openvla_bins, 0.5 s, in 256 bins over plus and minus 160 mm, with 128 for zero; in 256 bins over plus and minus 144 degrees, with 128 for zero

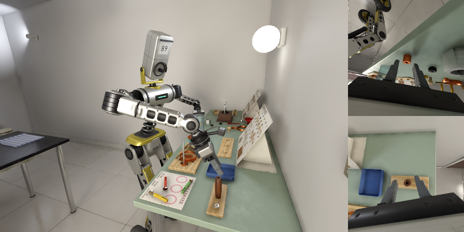R 172 199 659, 54 83 16, -12 26 -96, 45. L 246 59 1606, 13 88 -45, 99 -8 13, 37. Base. Camera 1314, -5 -97 -26

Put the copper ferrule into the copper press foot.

128 128 128 128 128 128 104 129 138 130 128 128 128 85 128 128 128
